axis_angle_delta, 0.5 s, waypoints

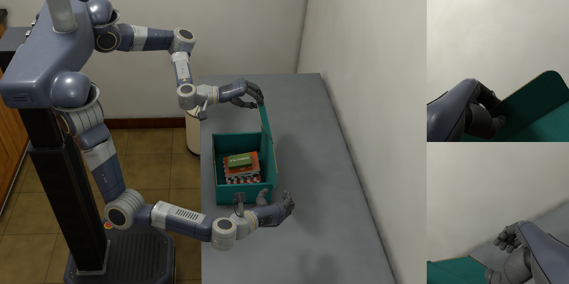R 622 -283 1032, 26 93 -26, 96 -27 1, 43, tips 15 18 124, 21 77 125, 4 76 125, -12 77 122, -28 79 109. L 595 8 1145, 83 0 -56, -56 0 -83, 0, tips 15 -38 123, 21 -53 125, 4 -53 125, -13 -53 122, -28 -58 110. Base. Camera 415 -1113 2044, 2 72 -69, 100 -3 0

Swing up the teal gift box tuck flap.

right position: 0.1 0.0 0.0; rotation: -0.06 1.00 0.00 0.1; gripper: 4.4; thumb: 0.0 0.0 0.0; index: 0.0 0.0 0.0; middle: 0.0 0.0 0.0; ring: 0.0 0.0 0.0; little: 0.0 0.0 0.0
left position: -0.6 0.2 -1.6; rotation: -0.09 -0.85 0.52 2.0; thumb: 0.0 -0.7 -0.2; index: 0.0 0.3 -0.1; middle: 0.0 0.2 -0.1; ring: 0.1 0.4 -0.1; little: 0.1 0.5 -0.1
base: 0.0 0.0 0.0
